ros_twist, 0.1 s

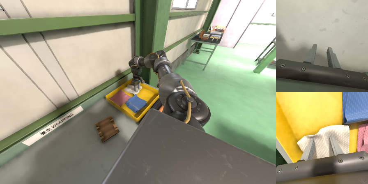R 479 -666 29, 0 0 -100, 10 100 0, 43. L 394 386 182, 0 0 -100, 47 88 0, 31. Base. Head -58 42. Camera 94 -71 623, 39 -63 -67, -85 -53 0

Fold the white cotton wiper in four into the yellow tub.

right_twist: {linear: {x: -0.005, y: -0.002, z: -0.003}, angular: {x: 0.00, y: 0.00, z: 0.00}}
right_gripper: {position: 0.043}
left_twist: {linear: {x: 0.000, y: 0.000, z: 0.000}, angular: {x: 0.00, y: 0.00, z: 0.00}}
left_gripper: {position: 0.031}
cmd_vel: {linear: {x: 0.000, y: 0.000}, angular: {z: 0.00}}
head: {pan: 0.00, tilt: 0.00}
